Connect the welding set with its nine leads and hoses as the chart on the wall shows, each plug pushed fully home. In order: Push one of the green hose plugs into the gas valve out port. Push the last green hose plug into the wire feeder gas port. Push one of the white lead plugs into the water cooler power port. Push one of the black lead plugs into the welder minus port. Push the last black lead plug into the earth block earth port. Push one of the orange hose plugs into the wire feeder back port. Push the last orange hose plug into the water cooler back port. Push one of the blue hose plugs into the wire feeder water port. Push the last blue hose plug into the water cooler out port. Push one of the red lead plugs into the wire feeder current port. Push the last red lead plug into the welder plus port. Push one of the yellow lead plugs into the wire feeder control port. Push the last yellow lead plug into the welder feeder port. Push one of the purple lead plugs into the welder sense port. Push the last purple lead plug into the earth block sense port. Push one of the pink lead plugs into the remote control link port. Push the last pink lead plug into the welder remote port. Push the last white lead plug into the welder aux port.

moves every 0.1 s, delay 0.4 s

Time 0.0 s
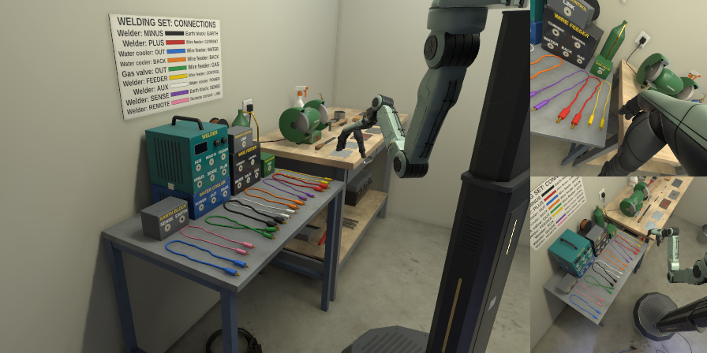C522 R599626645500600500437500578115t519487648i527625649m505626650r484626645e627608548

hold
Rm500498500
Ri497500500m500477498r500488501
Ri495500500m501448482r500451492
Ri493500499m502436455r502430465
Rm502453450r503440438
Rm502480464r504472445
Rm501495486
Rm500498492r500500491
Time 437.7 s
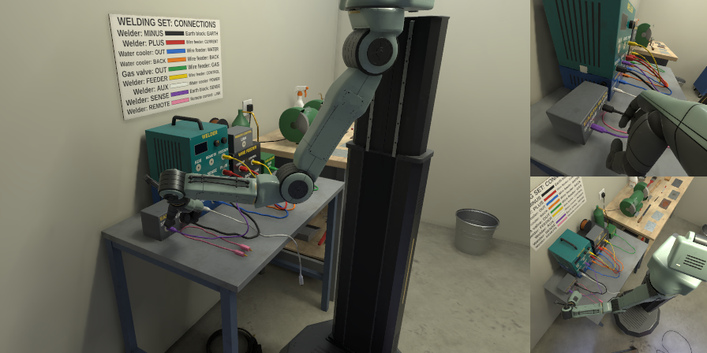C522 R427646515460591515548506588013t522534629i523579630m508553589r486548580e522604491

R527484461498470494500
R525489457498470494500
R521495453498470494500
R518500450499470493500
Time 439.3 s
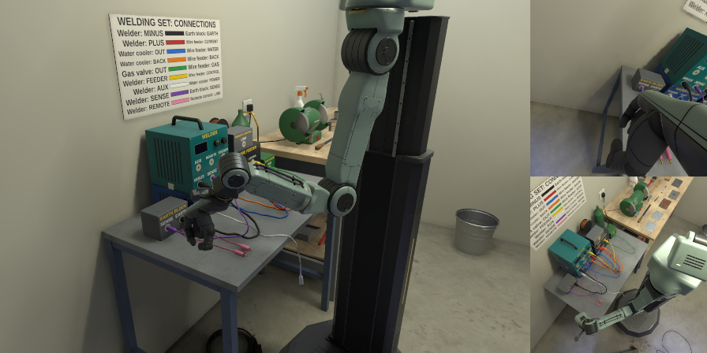C522 R451637463493597476439515578013t522534629i523579630m508553589r486548580e549612490

B496500500
B487500500
B476500500
B465500500
B456500500
B449500500
B445500500
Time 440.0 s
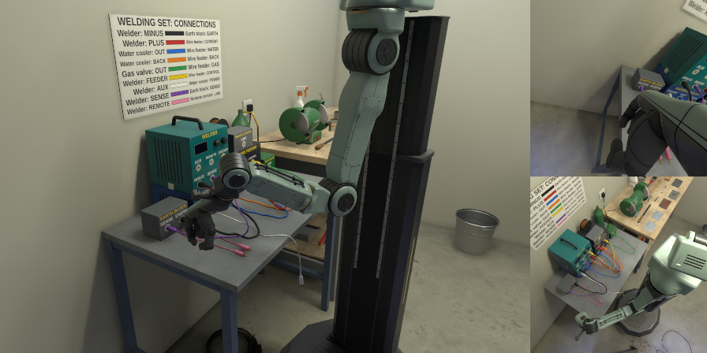C522 R453638465493597476439515578013t522534629i523579630m508553589r486548580e552612494

B444500500
B445500500
B447500500
B452500500
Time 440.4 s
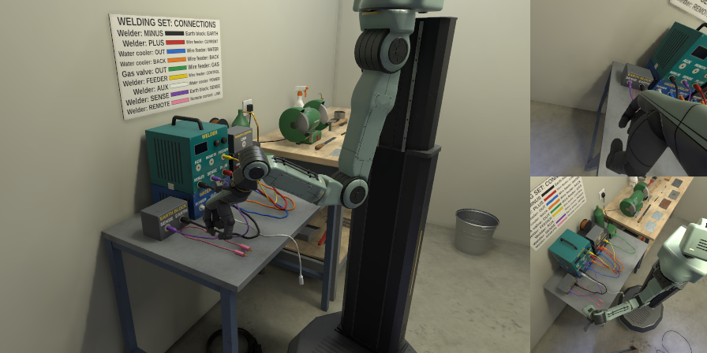C522 R468638480493597476439515578013t522534629i523579630m508553589r486548580e567612510

B459500500
B469500500
B479500500
B490500500
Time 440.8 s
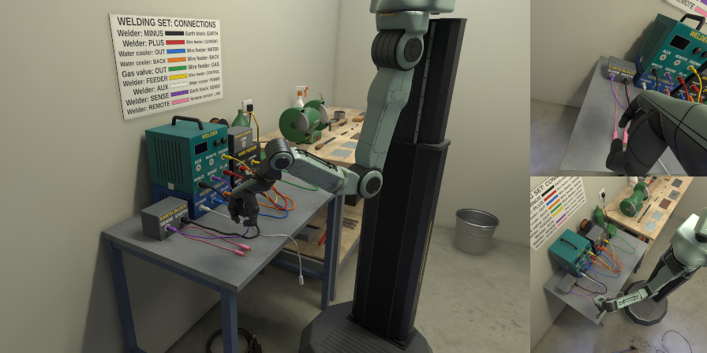C522 R484637498493597476439515578013t522534629i523579630m508553589r486548580e583612527

hold
hold
hold
hold
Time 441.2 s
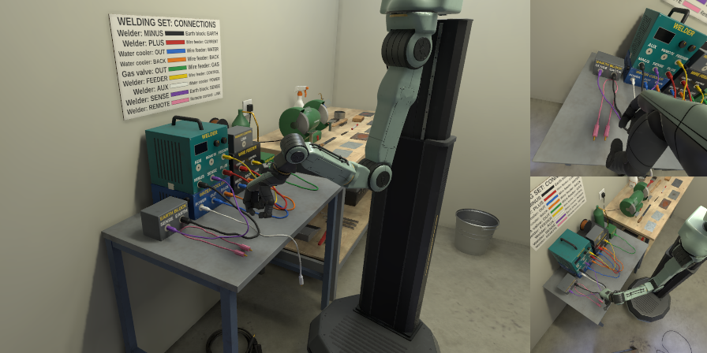C522 R493637507493597476439515578013t522534629i523579630m508553589r486548580e590612534

hold
hold
hold
hold
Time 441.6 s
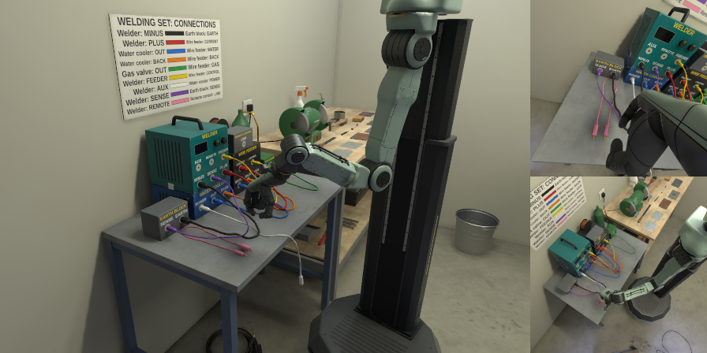C522 R492638506493597476439515578013t522534629i523579630m508553589r486548580e590612534

R500496500e500496500
R500488500e500488500
R500482500e500482500
R500481500e500480500
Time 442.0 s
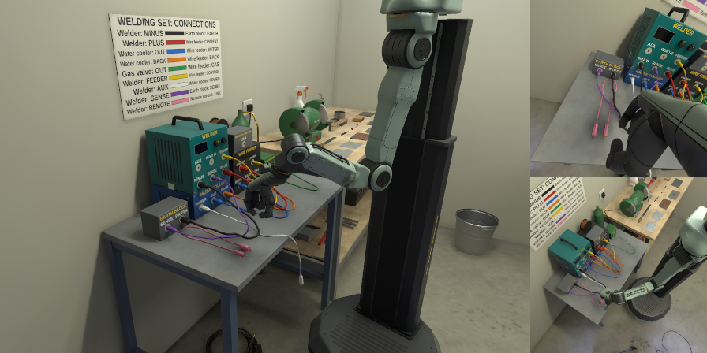C522 R492638506493597476439515578013t522534629i523579630m508553589r486548580e590612534

R500486500e501485500
R500494500e501493500
hold
hold
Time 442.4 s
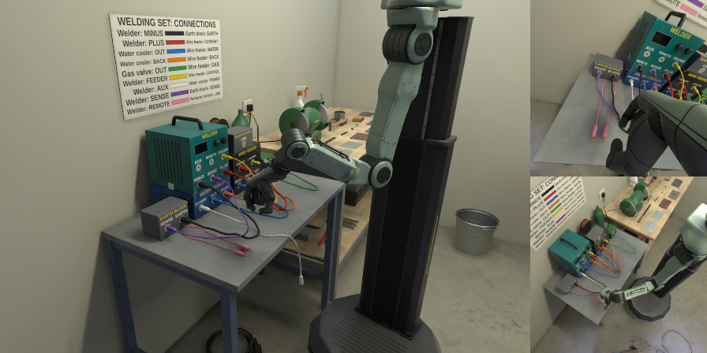C522 R492632506493597476439515578013t522534629i523579630m508553589r486548580e590605534

R500499500
hold
R500500500t500497500i500502500
R499506500500497500500t500494500i499505500
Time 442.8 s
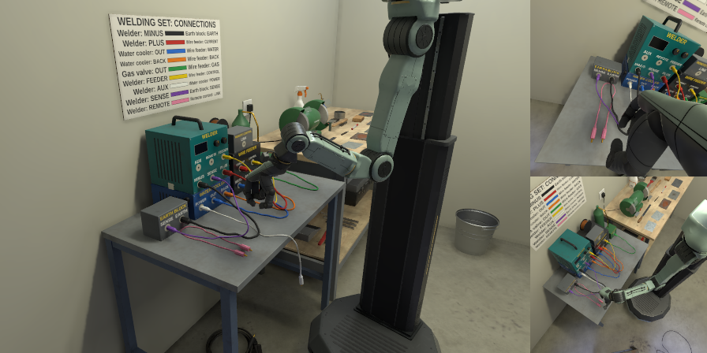C522 R492629506493597476439515578013t522534629i523579630m508553589r486548580e590604534

R496514500501494499500t500491500i499508500
R493525501501490498500t499490503i498510503
R490534501501485497500t498490506i498510506
R490538501501483497500
R490537501501484498500
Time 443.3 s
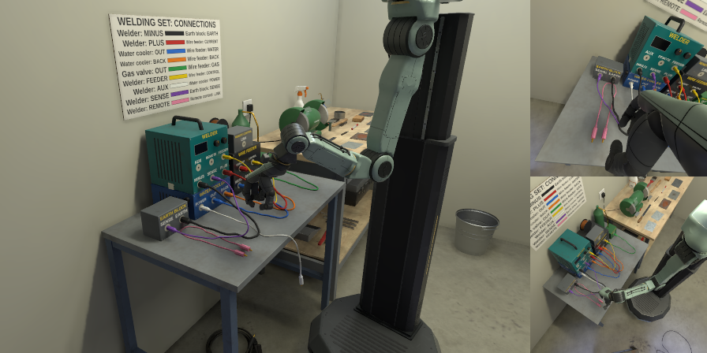C522 R492632507495597476435515575021t522528629i522584631m508553589r486548580e590604534

R492528501501488499500
R495517500501492500500t500500501
R498508500
hold
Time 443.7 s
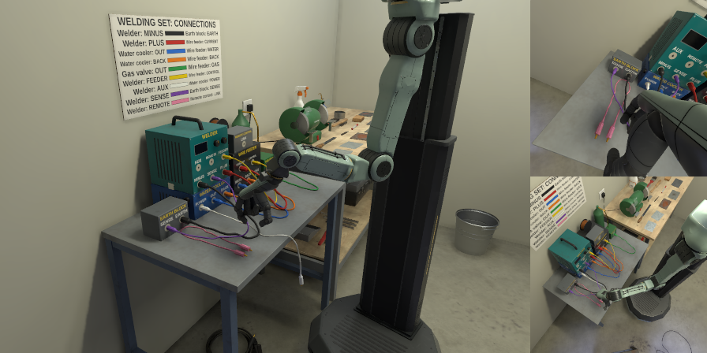C522 R488648507505597478420517558036t520519635i520594636m508553589r486548580e590604536

R500500500
R500500500500500500500
hold
hold
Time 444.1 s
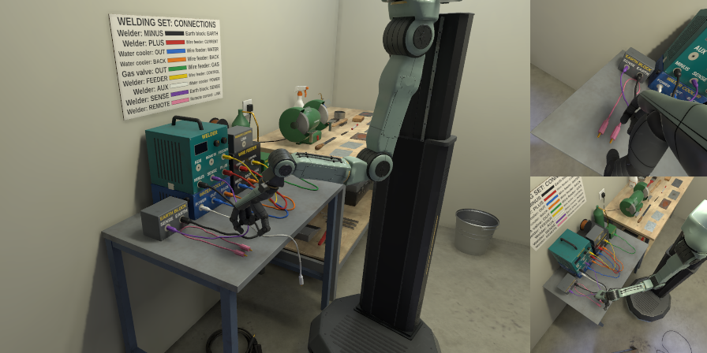C522 R486653507507598479417517552036t520519636i520594636m508553589r486548580e590604536

R500508498
R500517495500501500500
R501525493
R501528493500501500500
R501524496
R501516498
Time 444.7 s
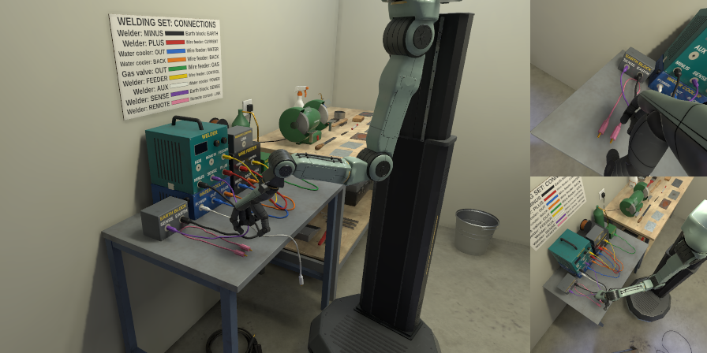C522 R486655507507598479417517552036t520519636i520594636m508553589r486548580e590604536

R501510499
R500507499
R498504498
R497501496
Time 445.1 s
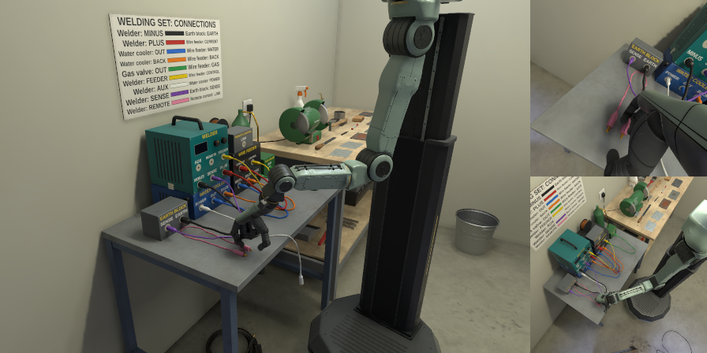C522 R486666504507598479417518553036t520519636i520594636m508553589r486548580e590604536

R495500492
R494500490
R493499488
R492499487
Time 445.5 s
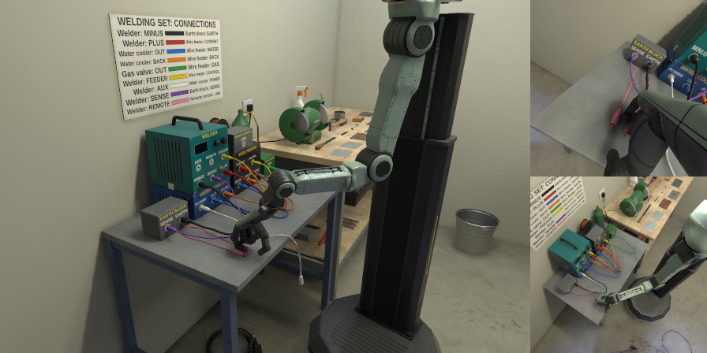C522 R486669503507598479417518553036t520519636i520594636m508553589r486548580e589604535

R492500487
R492498488
R495491492
R498483495
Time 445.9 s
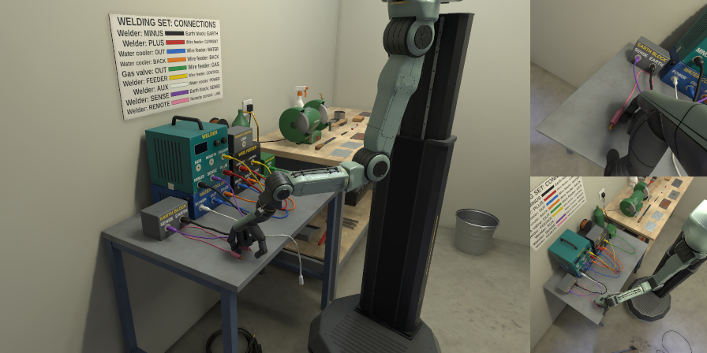C522 R483669499507598479417517553036t520519636i520594636m508553589r486548580e585602532

R500481499
R501483501
R501490501
R500497500
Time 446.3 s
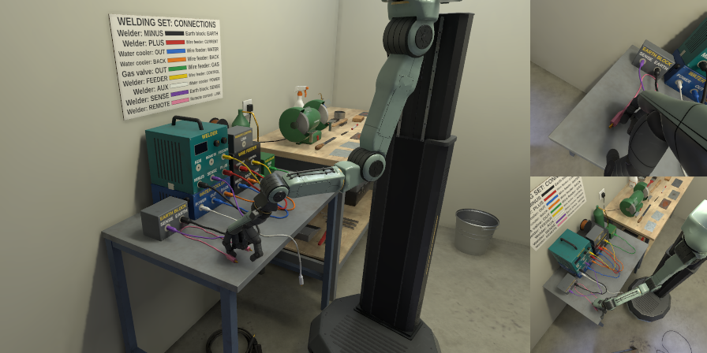C522 R480666495507598479417517554036t520519636i520594636m508553589r486548580e582601530

hold
hold
hold
R499500501499497501500t501504493i501496494
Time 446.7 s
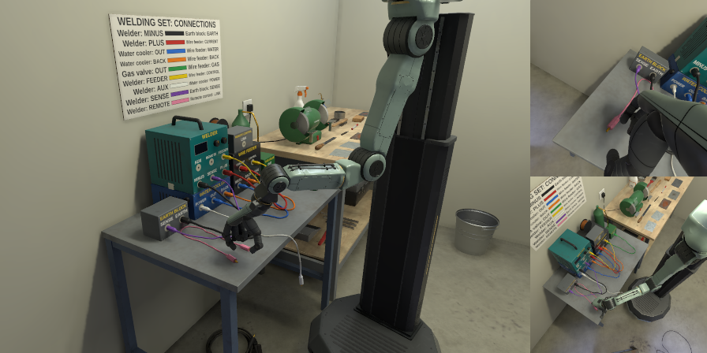C522 R481660495507598479417517554036t520519636i520594636m508553589r486548580e582602531

R498500501499493502500t502507493i502493494
R496501502498487503500t502510494i502491495
R494501502496482504500t501510499i502490499
R493501503495478505500t500507500i500495500
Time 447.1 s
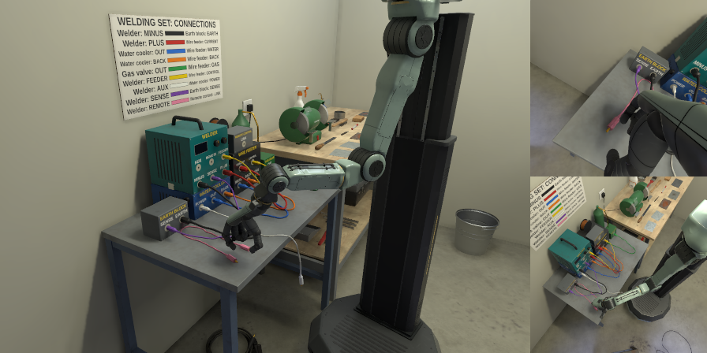C522 R480660495507597479416517552034t521520634i521593635m508553589r486548580e582602531

R492500503495476505500t500504500i500496500
R492500503494475505500t500498499i501494499r500500499
R492501503494476504500t500495500i500499500r500500501
R492501503493477503500t500499500i500499500r500500501
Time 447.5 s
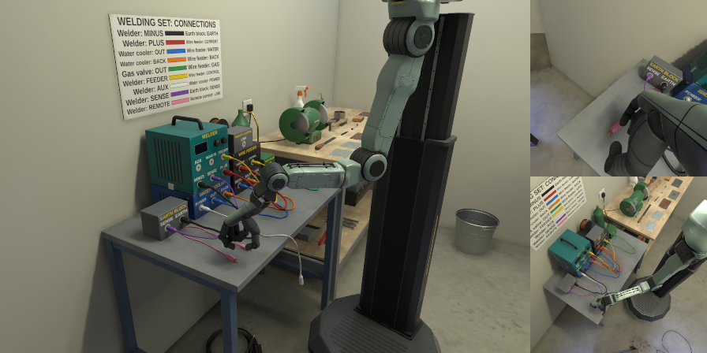C522 R478661495508597476405514528017t522531629i523582631m508553589r486548580e585603534

R492501502493476502500t500501500i500499500r500500501
R492501503493475502500t501509497i502492497m500500498r500500497
R491501503492475501500t500502500i500501500m500500501r500500499
R491501503492474500500t500501501
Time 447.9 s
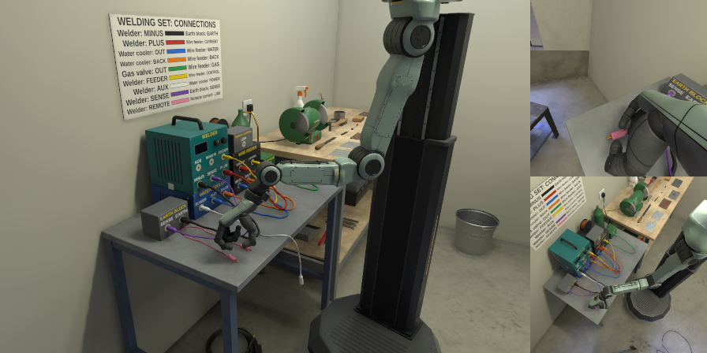C522 R475661496512595472401509490018t522529629i523579630m508553589r486548580e582602537

R491501502493476500500
R493500502494480500500r500500501
R495500501495485500500
R497500501497490500500
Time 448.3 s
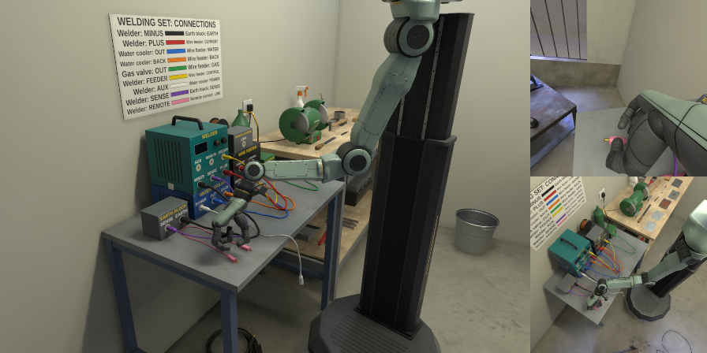C522 R472662497522592468412504452012t522534628i524578630m508553589r487548579e569598540

hold
R500499500500499499500
hold
hold
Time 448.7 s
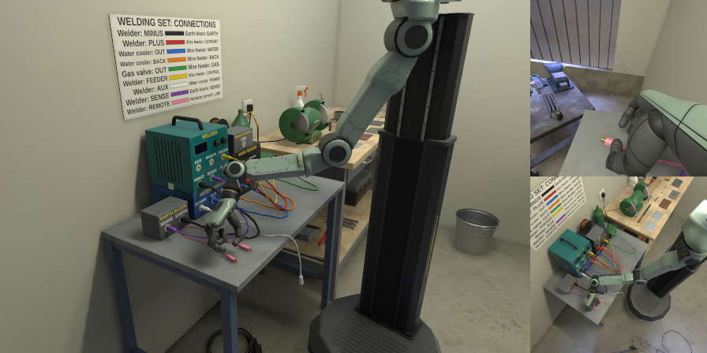C522 R469662498529590468426500432014t522533629i523579630m508553590r486548580e555591542

hold
R500504500
R501509500
R501514500
R501518500
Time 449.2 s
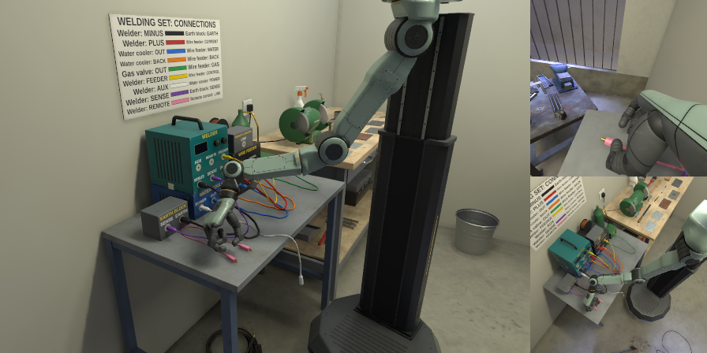C522 R469662498530590468427500431014t522533629i523579630m508553590r486548580e554591542

R501517500
R500514500
R500510500
R500506500
